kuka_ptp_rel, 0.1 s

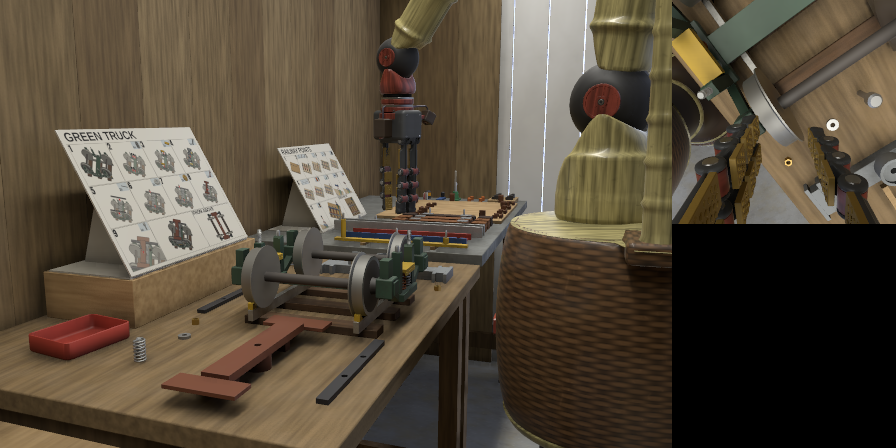R joints 17 -7 35 114 -1 36 -74, 418 -116 206, 1 -1 -100, 85 -53 1, 42. Torso joints 259. Base. Camera 62 1103 364, 37 -92 -16, -93 -37 -1

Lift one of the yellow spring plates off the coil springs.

PTP_REL {A1 -3.02, A2 -1.48, A3 0.20, A4 1.77, A5 0.22, A6 -0.39, A7 -3.55}
